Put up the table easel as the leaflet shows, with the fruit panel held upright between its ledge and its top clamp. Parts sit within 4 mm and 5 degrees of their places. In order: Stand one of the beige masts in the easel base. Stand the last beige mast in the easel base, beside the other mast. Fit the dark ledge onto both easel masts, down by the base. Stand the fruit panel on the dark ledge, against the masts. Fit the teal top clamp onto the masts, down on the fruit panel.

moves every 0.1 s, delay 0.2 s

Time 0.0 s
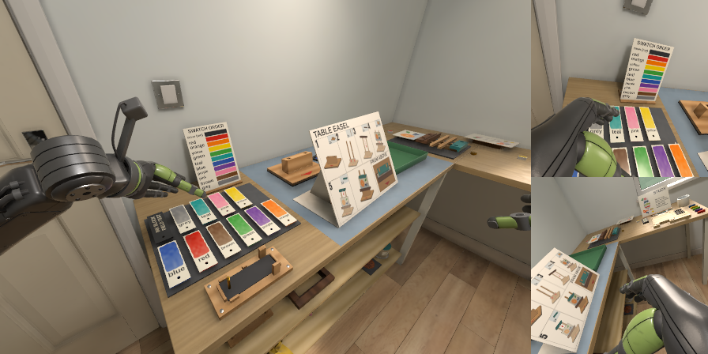C530 R589551306461554574590506543096t515488623i521606624m504606625r487607622l472604602e634560214 L459566350563564543566484427096t515512623i521394624m504394625r487393622l472396602e383570288 E509529

hold
E490503
E466509
E433519
E400528
E376534
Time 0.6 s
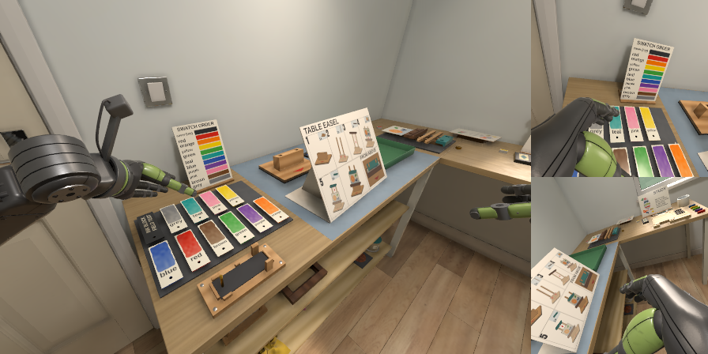C532 R575550320449554567582506557096t515488623i521606624m504606625r487607622l472604602e635559236 L439565341555564553577484438096t515512623i521394624m504394625r487393622l472396602e375569268 E499532

E367536
E375534
E399528
E434518
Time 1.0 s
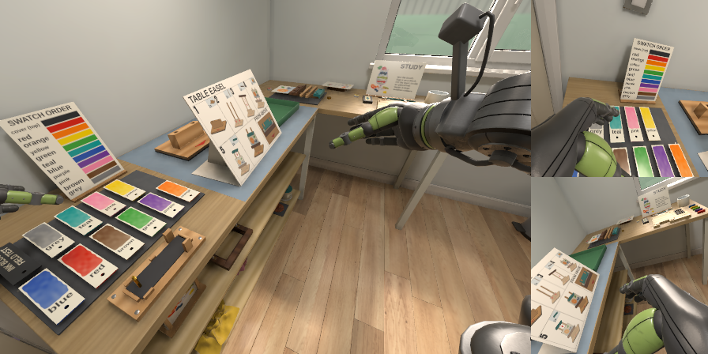C540 R524547345424554536546506589096t515488623i521606624m504606625r487607622l472604602e615556298 L394562300525564572597484481096t515512623i521394624m504394625r487393622l472396602e370566205 E472539

hold
hold
hold
hold
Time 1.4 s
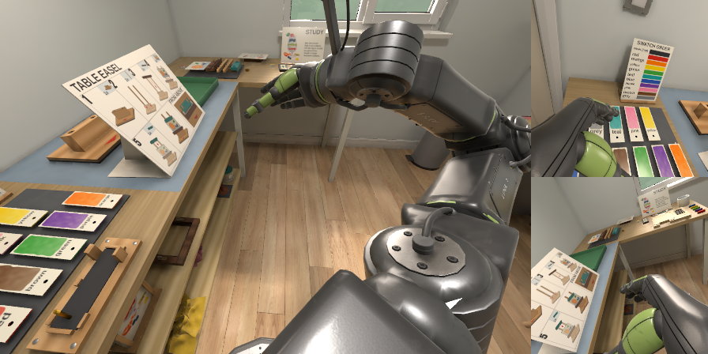C543 R497545347418554518525506597096t515488623i521606624m504606625r487607622l472604602e597555322 L380561275508564576599484503096t515512623i521394624m504394625r487393622l472396602e379565177 E459543

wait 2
R500499500
R500497500e500498500 L500497500
R500493500e500494500 L500493500e500494500
R499488500e500488500 L499488500e500488500
R499483500e500482500 L499483500e500483499
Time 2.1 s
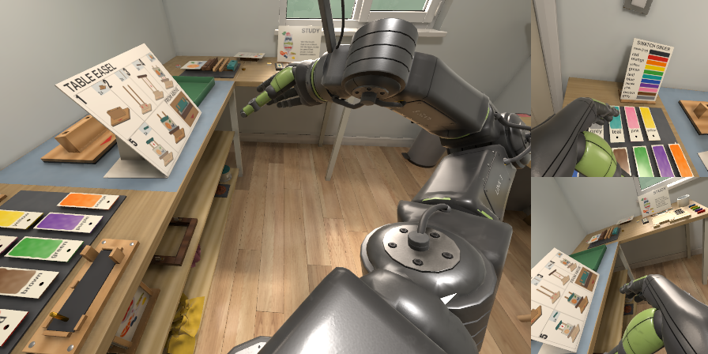C543 R497545347418554517525506597096t515488623i521606624m504606625r487607622l472604602e596554323 L380560274507564576599484504096t515512623i521394624m504394625r487393622l472396602e379564177 E459543

R499478500e499480501 L500478500e500479500
R500474500e495481505 L500474500e499477502
R500473500e493483507 L500473500e499477503
R500476500e496482504 L500476500e500479502
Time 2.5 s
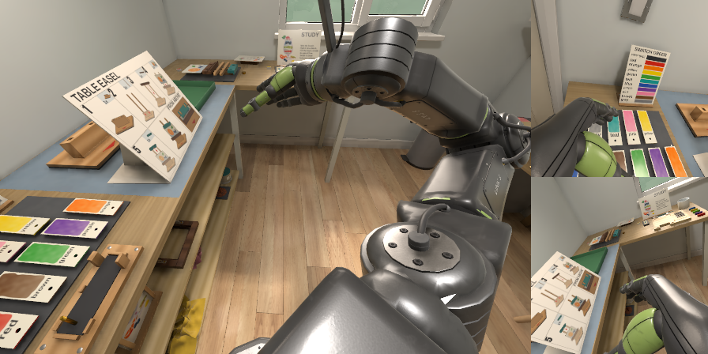C543 R497545347418554517525506597096t515488623i521606624m504606625r487607622l472604602e595554324 L380560274507564576599484504096t515512623i521394624m504394625r487393622l472396602e379563177 E459543

R500478500e499480501 L500479500e500480500
R500479499e500479500 L500479500e500479500
R500479499e501478499 L500480499e500479499
R499479499e500479499 L500479499e500479500
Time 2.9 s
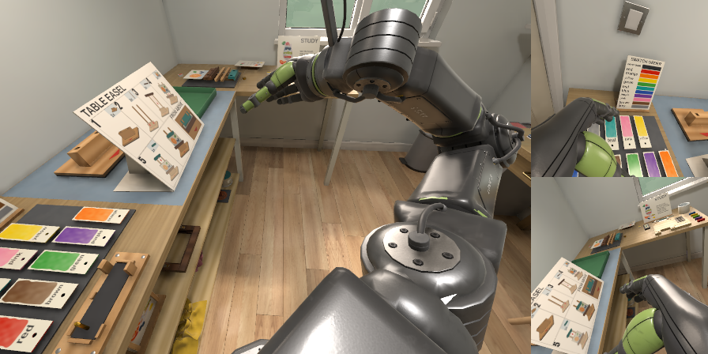C543 R497544347418554518525506597096t515488623i521606624m504606625r487607622l472604602e594556325 L380559274507564576599484504096t515512623i521394624m504394625r487393622l472396602e379564178 E459543

R500479500e501478499 L500480500e500480500
R500479500e500480500 L500478500e500479501
R500480500e500480500 L500480500e500480500
R500480499e501479499 L500481500e500480499
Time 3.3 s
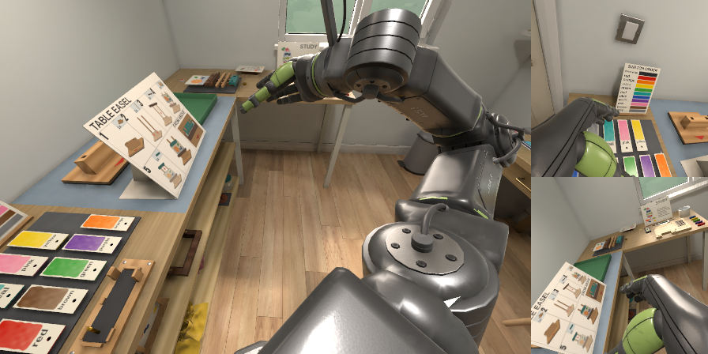C543 R497544347418554518525506597096t515488623i521606624m504606625r487607622l472604602e594556325 L380559274507564576599484504096t515512623i521394624m504394625r487393622l472396602e379564178 E459543

R500480499e501479499 L500480499e500480499
R500479499e500480500 L500479499e500480500
R500479500e499480501 L500479499e500480500
R500480500e501480499 L500480500e500480500
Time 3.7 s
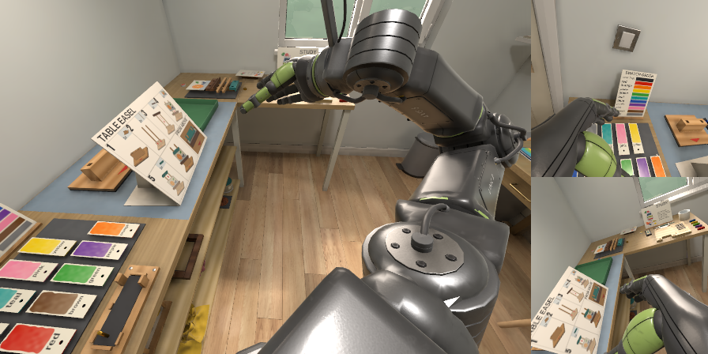C543 R497544347418554517525506597096t515488623i521606624m504606625r487607622l472604602e595556324 L380559274507564576599484504096t515512623i521394624m504394625r487393622l472396602e379564177 E459543

R500480499e500480500 L500480500e500481500
R500479499e500480500 L500479499e500481500
R500479499e501479499 L501479499e500480500
R500481499e503478497 L501481499e500480499
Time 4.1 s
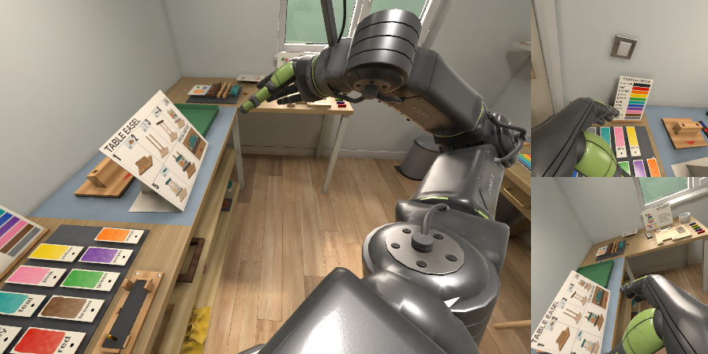C543 R497544347418554517525506597096t515488623i521606624m504606625r487607622l472604602e594556324 L380559274507564576599484504096t515512623i521394624m504394625r487393622l472396602e379564177 E459543

R500484499e507476493 L501484499e501481497
R501489499e507481493 L500490499e501486497
R501495499e504491496 L500495499
Re500499500
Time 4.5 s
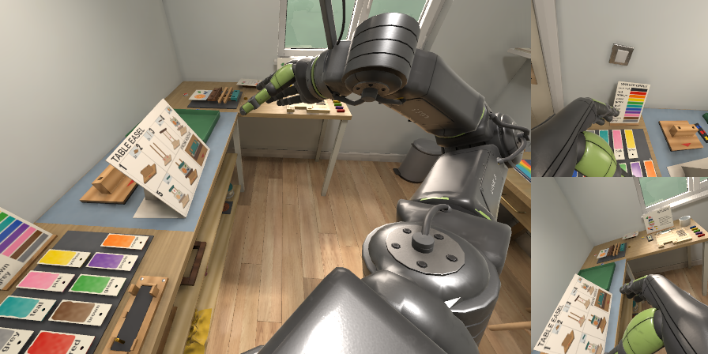C543 R497545347418554517525506597096t515488623i521606624m504606625r487607622l472604602e597554322 L380560274508564576599484504096t515512623i521394624m504394625r487393622l472396602e379564176 E459543

hold
hold
B501499500
B503497500
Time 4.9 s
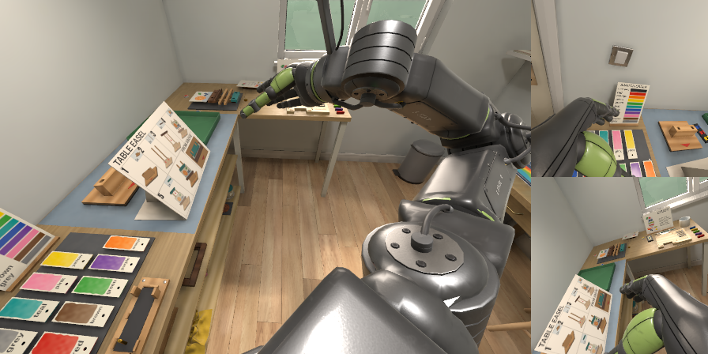C543 R497546347418554517525506597096t515488623i521606624m504606625r487607622l472604602e597555322 L380561274508564576599484504096t515512623i521394624m504394625r487393622l472396602e379564176 E459543

B506493500
B509488500
B512483500
B516479500
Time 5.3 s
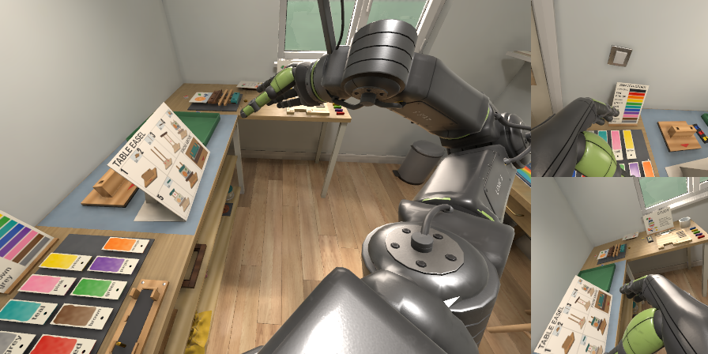C543 R497545347418554518525506597096t515488623i521606624m504606625r487607622l472604602e597555322 L380561274508564576599484504096t515512623i521394624m504394625r487393622l472396602e379565176 E459543

B519475500
B522472499
B525468499
B528465500
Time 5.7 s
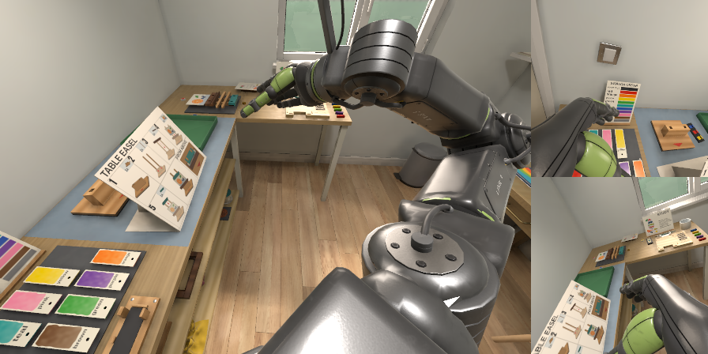C543 R497546347418554518525506597096t515488623i521606624m504606625r487607622l472604602e597555322 L380561274508564576599484504096t515512623i521394624m504394625r487393622l472396602e379564177 E459543

B530461500
B533458500
B535455499
B537452500
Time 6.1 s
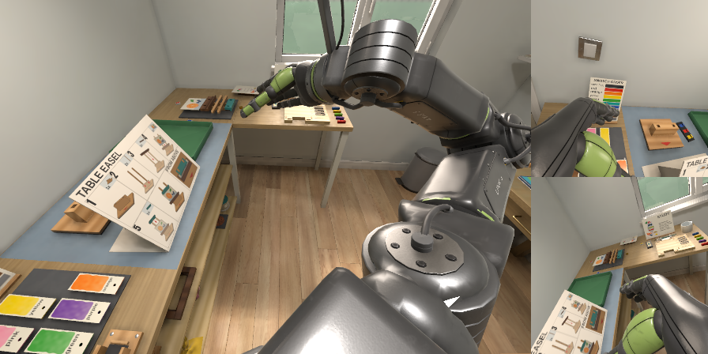C543 R497545347418554518525506597096t515488623i521606624m504606625r487607622l472604602e597555323 L380561274508564576599484504096t515512623i521394624m504394625r487393622l472396602e379565177 E459543

B539449500
B541448500
B543446499
B544444499
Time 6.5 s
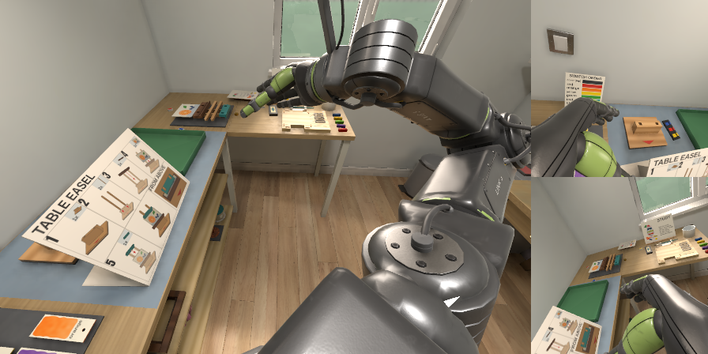C543 R497546347418554518525506597096t515488623i521606624m504606625r487607622l472604602e597555322 L380561274507564576599484504096t515512623i521394624m504394625r487393622l472396602e379564177 E459543

B545442499
B545442500
B546441500
B546440500
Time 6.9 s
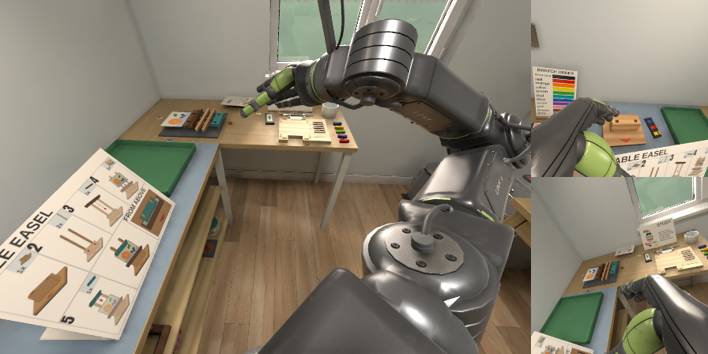C543 R497546347418554518525506597096t515488623i521606624m504606625r487607622l472604602e597555322 L380561274508564576599484504096t515512623i521394624m504394625r487393622l472396602e379564176 E459543

B547440499
B546441499
B546441499
B545441500
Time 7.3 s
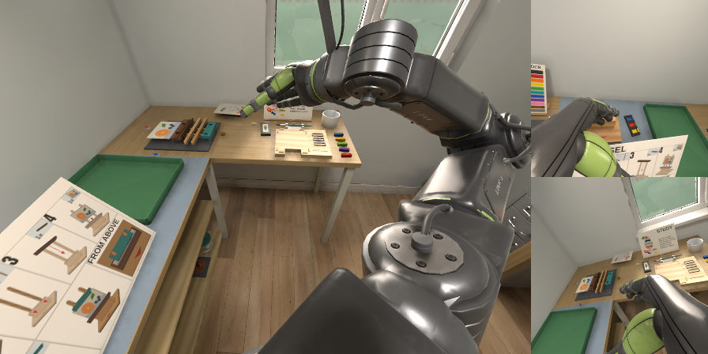C544 R497546347418554517525506597096t515488623i521606624m504606625r487607622l472604602e596555318 L380561274507565576599484504096t515512623i521394624m504394625r487393622l472396602e378564172 E459543

B545442500
B543445500
B542446499
B541448499
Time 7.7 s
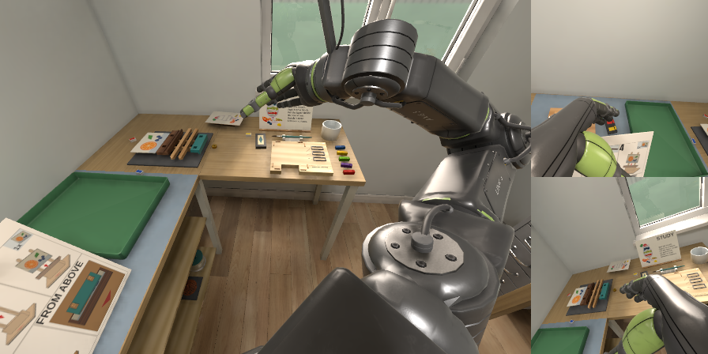C544 R497546347418554517525506597096t515488623i521606624m504606625r487607622l472604602e596555322 L380561274507565576599484504096t515512623i521394624m504394625r487393622l472396602e379564176 E459543

B539450499
B537453500
B535455500
B532458500
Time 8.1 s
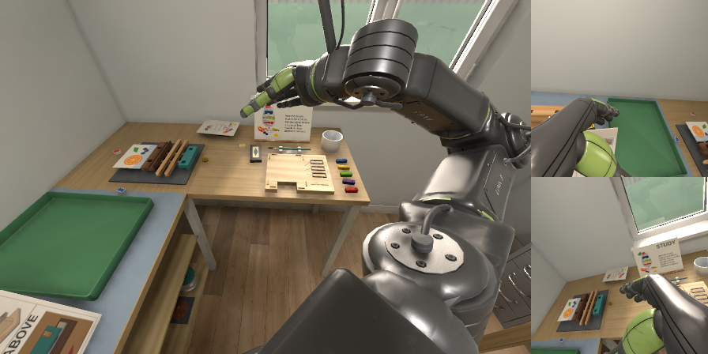C544 R497546347418554517525506597096t515488623i521606624m504606625r487607622l472604602e596555318 L380561274507565576599484504096t515512623i521394624m504394625r487393622l472396602e379564173 E459543

B530462500
B527465500
B525469499
B521473499
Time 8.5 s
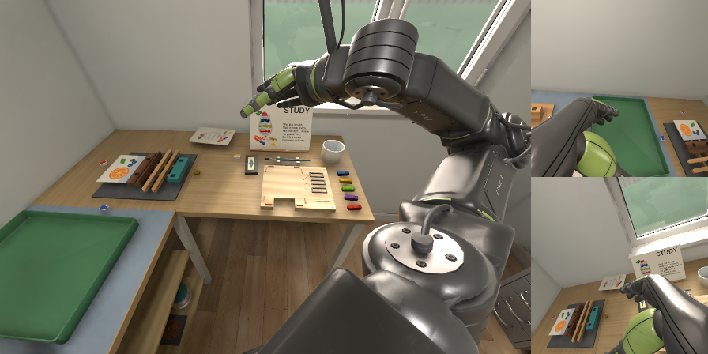C544 R497546347418554517525506597096t515488623i521606624m504606625r487607622l472604602e596555319 L380561274507565576599484504096t515512623i521394624m504394625r487393622l472396602e379564173 E459543

B518477500
B515480500
B512484500
B509488500
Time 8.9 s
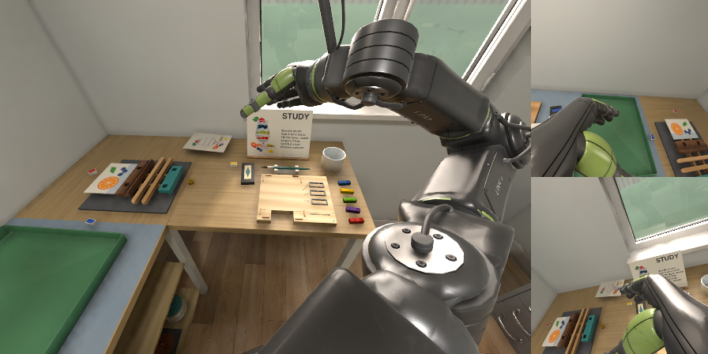C544 R497546347418554517525506597096t515488623i521606624m504606625r487607622l472604602e596555320 L380561274507565576599484504096t515512623i521394624m504394625r487393622l472396602e379564174 E459543

B506493500
B503497499
B507499492
B519498479
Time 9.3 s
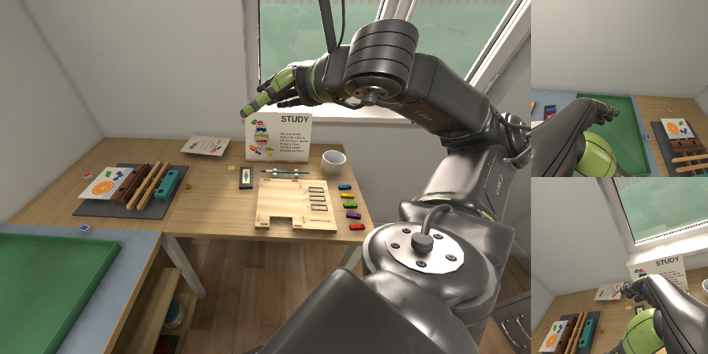C544 R497546347418554517525506597096t515488623i521606624m504606625r487607622l472604602e596555322 L380561274507565576599484504096t515512623i521394624m504394625r487393622l472396602e379564175 E459543

B532496464
B543494454
B549492447
B551492445
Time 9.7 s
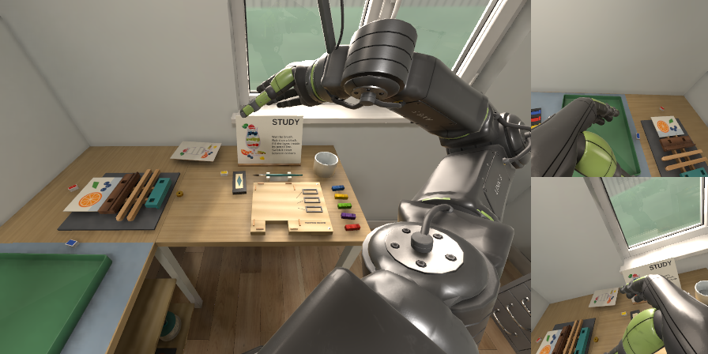C543 R496545348418554518525506597096t515488623i521606624m504606625r487607622l472604602e595555325 L379560275507564576599484504096t515512623i521394624m504394625r487393622l472396602e378565179 E459543

B547492448
B540494456
B529496468
R504497495 B516498482
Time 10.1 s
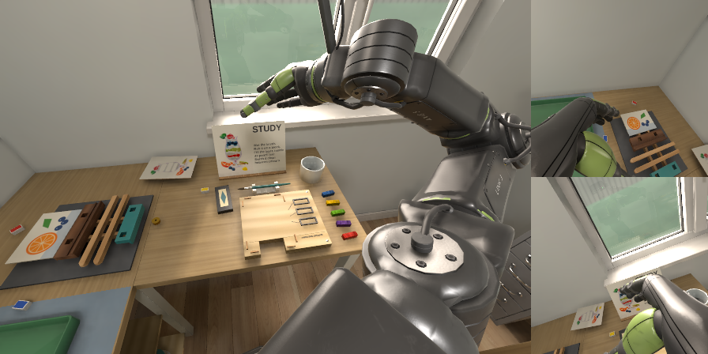C544 R497546347418555517525506597096t515488623i521606624m504606625r487607622l472604602e598554320 L381561274508565576599484504096t515512623i521394624m504394625r487393622l472396602e381564175 E459543

hold
hold
hold
hold
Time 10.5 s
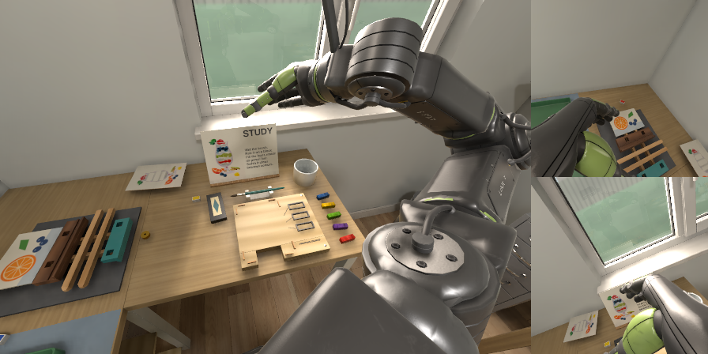C544 R497545346418554518525506597096t515488623i521606624m504606625r487607622l472604602e598554321 L381560273507564576599484504096t515512623i521394624m504394625r487393622l472396602e380564175 E459543

hold
hold
hold
hold
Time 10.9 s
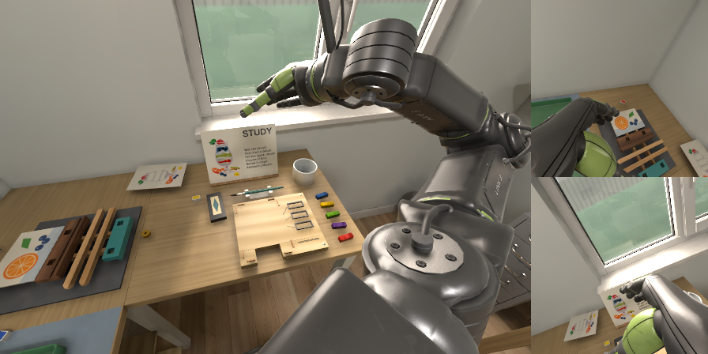C544 R497546347418554517525506597096t515488623i521606624m504606625r487607622l472604602e597555322 L380561274508565576599484504096t515512623i521394624m504394625r487393622l472396602e379564176 E459543

hold
hold
E507500
E528500
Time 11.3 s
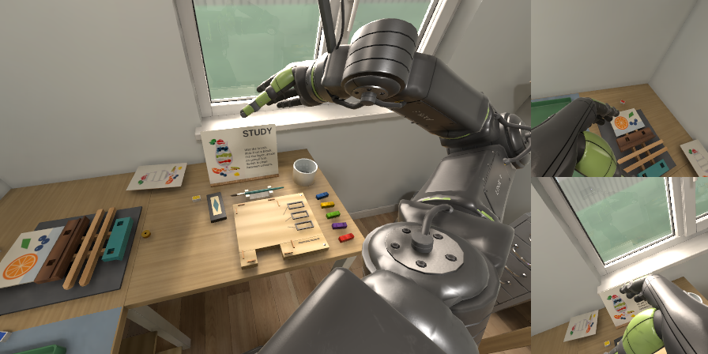C543 R497545347418554518525506597096t515488623i521606624m504606625r487607622l472604602e597555322 L380561274508564576599484504096t515512623i521394624m504394625r487393622l472396602e379564177 E459543

E558499
E592498
R500499499 E621497
E641496
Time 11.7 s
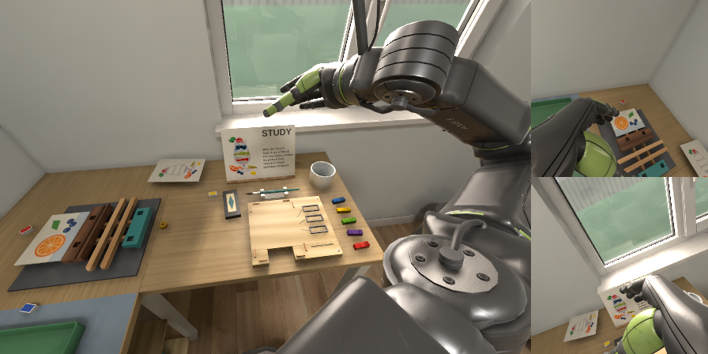C543 R520546346423554533543506590096t515488623i521606624m504606625r487607622l472604602e613555302 L391561297522564573597484485096t515512623i521394624m504394625r487393622l472396602e371565201 E470543

E651496
E648496
E634497
E609498
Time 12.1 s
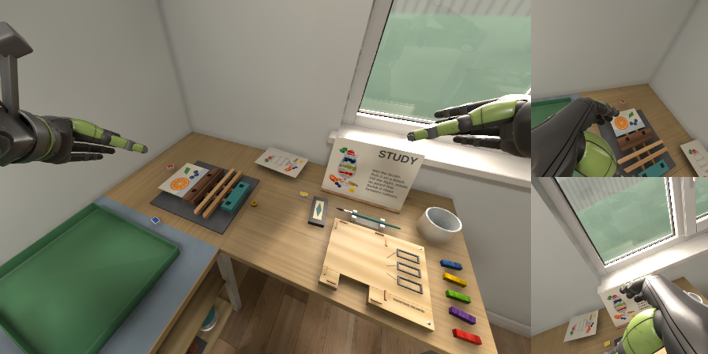C542 R584546313456554572587506549096t515488623i521606624m504606625r487607622l472604602e635555223 L451561347560564547571484431096t515512623i521394624m504394625r487393622l472396602e379565280 E505542

E576498
hold
hold
hold
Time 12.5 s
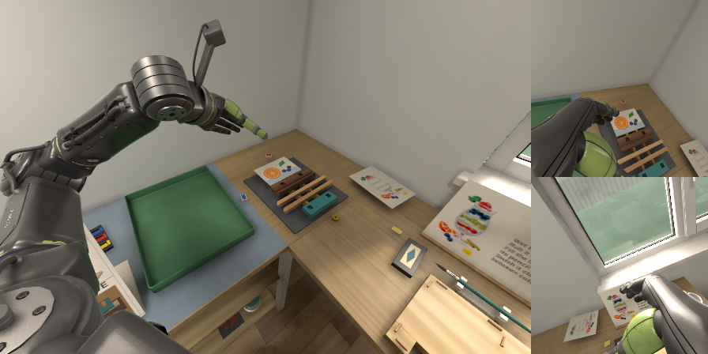C542 R610546275487554583599506512096t515488623i521606624m504606625r487607622l472604602e623555173 L500561357574564520539484409096t515512623i521394624m504394625r487393622l472396602e408565323 E527541

hold
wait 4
Li501500500r500507501l500501500
Li502500500m501500500r500533498l502518507
Lm502500500r502562474l505549500
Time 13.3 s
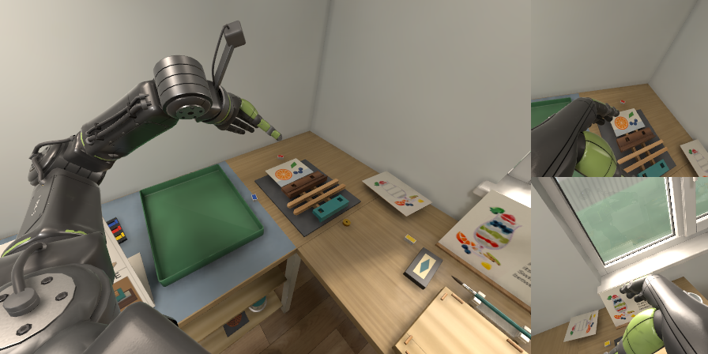C542 R611546272488554583599506510096t515488623i521606624m504606625r487607622l472604602e621555170 L502561357574564519537484409096t515512623i521394624m504394625r487393622l472396602e410565324 E529541

Li502500500r502556453l507563475
Lr503533451l505546453
Ll503519460
Lr500501490l500501479
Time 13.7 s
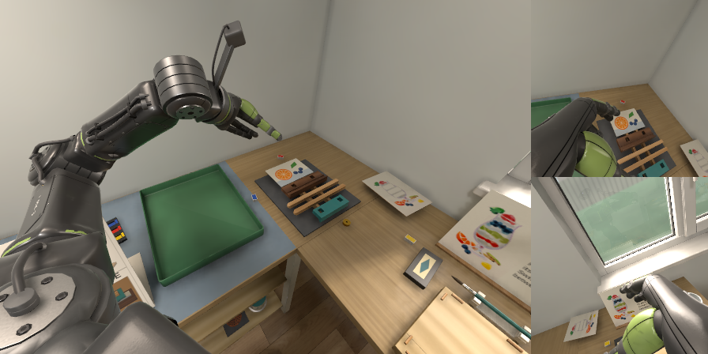C542 R611546272488554583599506510096t515488623i521606624m504606625r487607622l472604602e621555170 L502561357574564519537484409096t515512623i524395624m506394625r490459580l478461582e410565324 E529541

Ll501500496
L501499501501501501500t500490501i500514501m500511500r500500496l501499496
L504498503502504502500t500488501i500515501m500512500
L508497506503508504500t500488501i500513500m500512500
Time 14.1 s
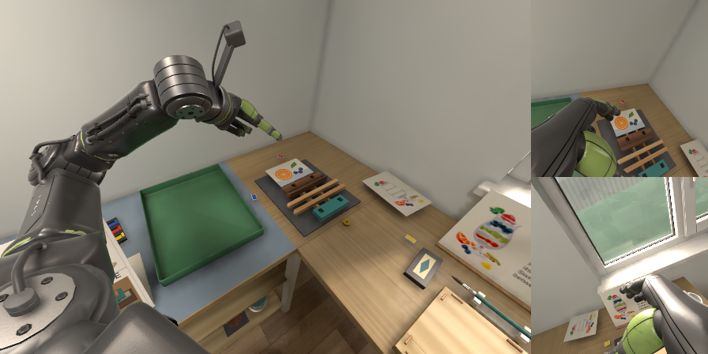C542 R611546272488554583599506510096t515488623i521606624m504606625r487607622l472604602e622555170 L503561357574565519537485408096t515511623i524398625m506396625r490460569l479462562e410565325 E529541

L512497508504511505500t500488500i500511500m500512500
L515496510506513506500t500487500i500512500m500512500
L516496511507514507500t500487500i500512500m500512500
L516496510508515507500t500488500i500511500m500512500
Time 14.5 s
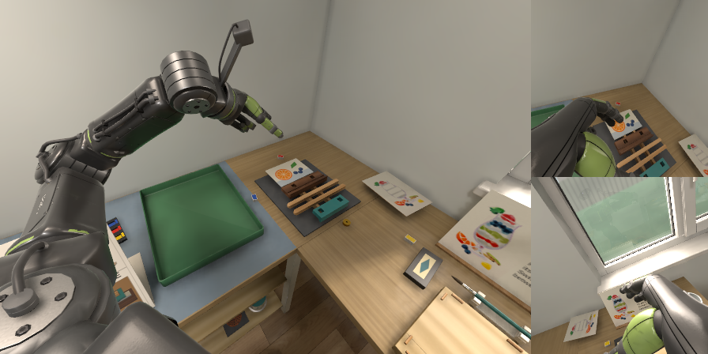C542 R611546272488554583599506510096t515488623i521606624m504606625r487607622l472604602e621555170 L507561361571569512524492403065t515494624i524416626m506413625r490460567l479461560e413566327 E529541

L516497510508516506500t500489500i500512500m500512500
L516498509508516505500t500490500i500512500m500512500
L515499509509515505500t500491500i500506500m500511500
L514501508509515504500t500491500i500504500m500505500
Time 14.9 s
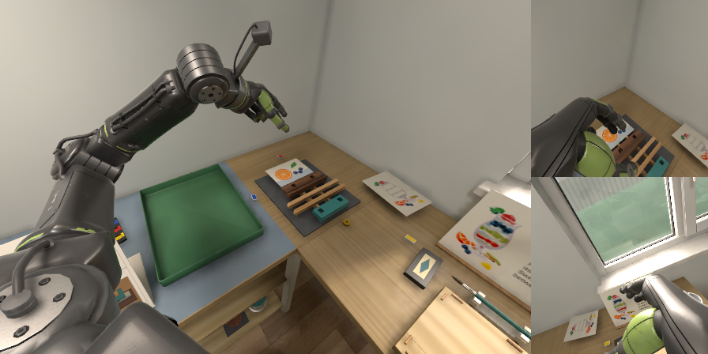C542 R611546272488554583599506510096t515488623i521606624m504606625r487607622l472604602e621555170 L514560365567574505503503400040t515482624i524429626m506425625r490460567l479461560e418566329 E529541

L513503507509516504500t500497500m501504500
L513504506509516504500t500496500
L513505506509516504500t500497499i500503499m500504499r500500499
L513506505509516504500t500498500i500501500m500501500
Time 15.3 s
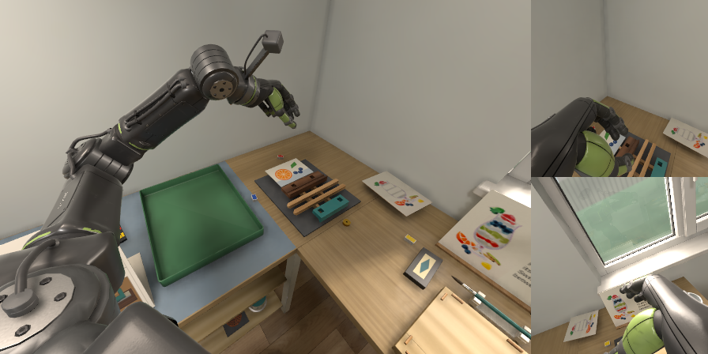C542 R611546272488554583599506510096t515488623i521606624m504606625r487607622l472604602e621555170 L521562368562579499477517404025t515474625i524434626m507434626r490460567l479461560e421568330 E529541

L512508505509515504500
L512509504509515503500i500499500
L511510504509516503500
L510512503510516503500e506503502
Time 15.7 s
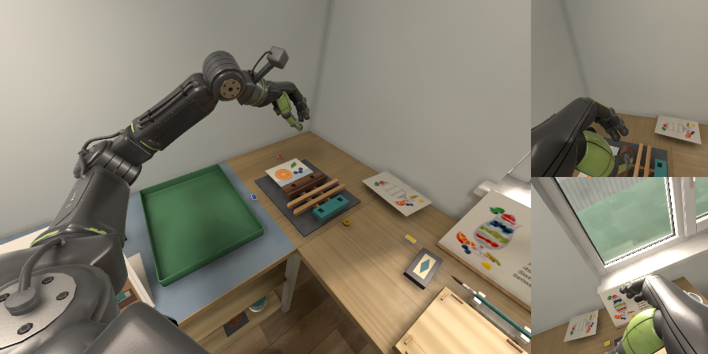C542 R611546272488554583599506510096t515488623i521606624m504606625r487607622l472604602e621555170 L526565370557582496457526414022t515472624i524435626m506435625r490460566l479461559e424570331 E529541

L510514502510516503500e504504501
L509514502510516503500
L509515501510516503500
L508516501510515503500
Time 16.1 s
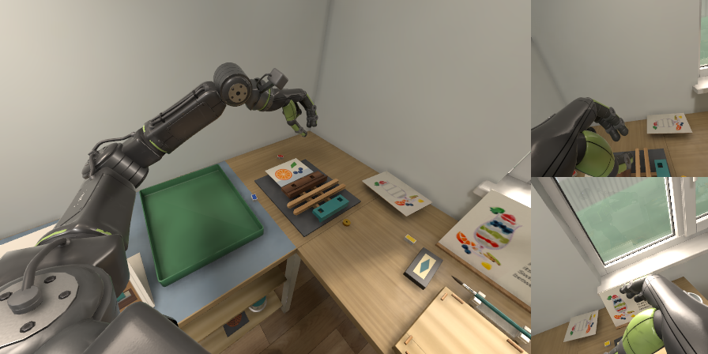C542 R611546272488554583599506510096t515488623i521606624m504606625r487607622l472604602e621555170 L530571372552585495437534431022t515472625i524435625m507435625r490460566l479461559e426572332 E529541

L507518501510515503500
L506519500510516503500
L506519499510516503500
L505520499510515503500
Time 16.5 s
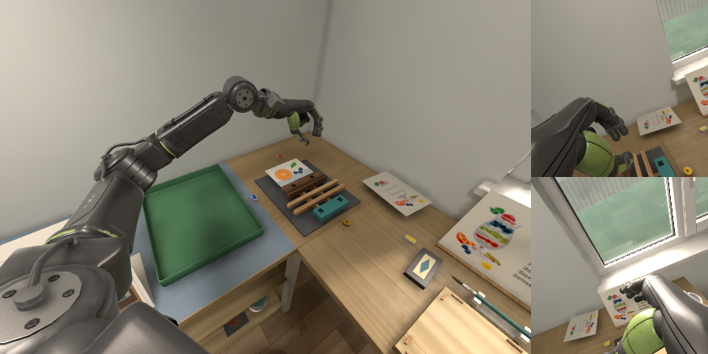C542 R611546272488554583599506510096t515488623i521606624m504606625r487607622l472604602e621555170 L534580372546589496420540456022t515472625i524435625m507435625r490460566l479461559e430576332 E529541

L504521499510515503500
L503522499510516503500
L503522498510516503500
L502523498510515504500
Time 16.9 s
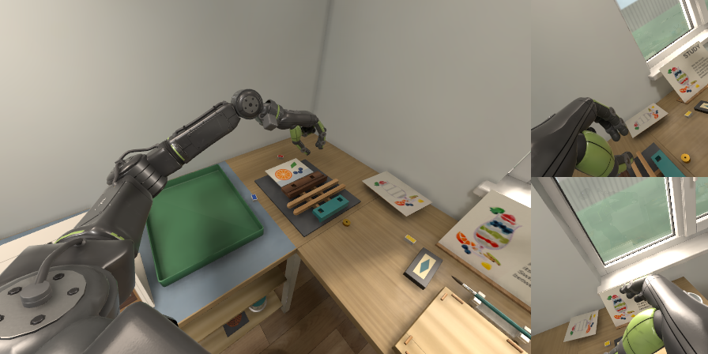C542 R611546272488554583599506510096t515488623i521606624m504606625r487607622l472604602e621555170 L536588372542591498411541478022t515472625i524435625m507435625r490460566l479461559e434580333 E529541

L501524498510515504500
L500524497511516503500
L499524497511516503500
L498525497510515503500
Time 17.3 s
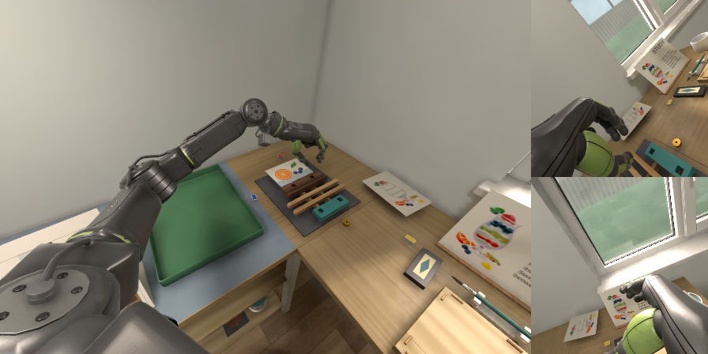C542 R611546272488554583599506510096t515488623i521606624m504606625r487607622l472604602e621555170 L537599372538593502407538505022t515472625i524435625m507435625r490460566l479461559e438584333 E529541

L498525496510515503500
L497526496510515503500e507504500
L496526497510516503500
L495526497511516503500
